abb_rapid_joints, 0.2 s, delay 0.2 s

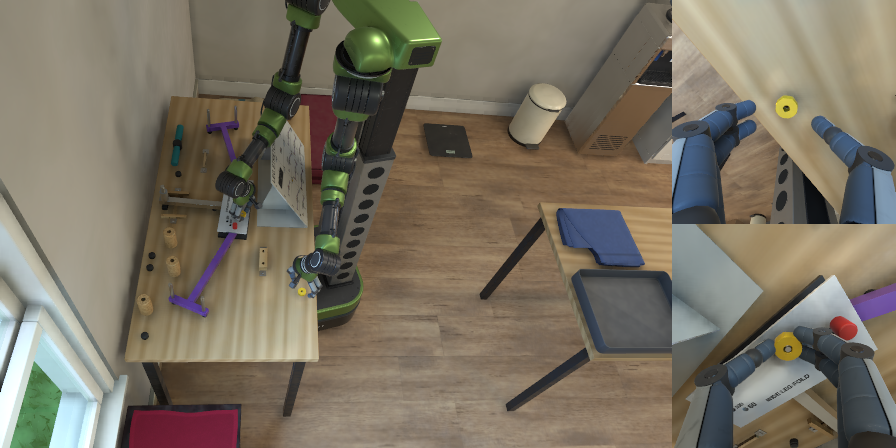R joints -45 11 65 6 -113 9, 332 42 862, 2 1 -100, 81 59 3, 19, tips 0 -16 143, 12 18 146, -12 21 146. L joints 68 -21 95 31 -96 55, 198 382 855, -4 4 -100, 59 -81 -5, 58, tips 0 38 145, 12 -37 147, -12 -37 147. Torso joints 831. Base. Camera 579 1161 2446, -29 -51 -81, -94 31 15
T_ROB_R: MoveAbsJ [-44.8,10.6,64.5,5.6,-113.2,9.2], vmax, fine, tool0;
T_ROB_R: g_MoveTo 18.6;
T_ROB_R: Set_thumb [0.0,-16.1,143.3];
T_ROB_R: Set_index [11.5,18.2,145.7];
T_ROB_R: Set_middle [-11.5,21.0,146.1];
T_ROB_L: MoveAbsJ [68.2,-20.5,95.2,30.6,-95.6,55.3], vmax, fine, tool0;
T_ROB_L: g_MoveTo 58.1;
T_ROB_L: Set_thumb [0.0,38.2,145.2];
T_ROB_L: Set_index [11.5,-37.2,146.6];
T_ROB_L: Set_middle [-11.5,-36.9,146.6];
Set_torso [831.5];
Set_base [0.0,0.0,0.0];

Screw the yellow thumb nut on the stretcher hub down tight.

T_ROB_R: MoveAbsJ [-41.4,9.3,66.2,17.5,-110.0,28.5], vmax, fine, tool0;
T_ROB_R: g_MoveTo 3.7;
T_ROB_R: Set_thumb [0.0,11.7,128.4];
T_ROB_R: Set_index [11.5,-6.3,134.7];
T_ROB_R: Set_middle [-11.5,-6.8,134.1];
T_ROB_L: MoveAbsJ [68.1,-20.6,95.2,30.6,-95.5,55.4], vmax, fine, tool0;
T_ROB_L: g_MoveTo 58.6;
T_ROB_L: Set_thumb [0.0,39.0,145.1];
T_ROB_L: Set_index [11.5,-37.0,146.5];
T_ROB_L: Set_middle [-11.5,-37.2,146.7];
Set_base [0.0,0.1,0.0];
